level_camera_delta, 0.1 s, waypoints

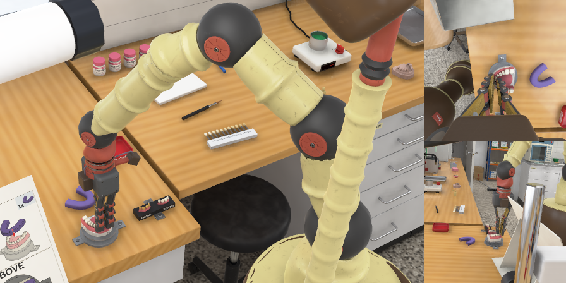R -162 1223 1152, 1 100 0, -54 1 84, 6. Base. Camera 1288, 5 64 77, 100 -8 0

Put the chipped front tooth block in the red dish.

R499483501500499501495 B500500500
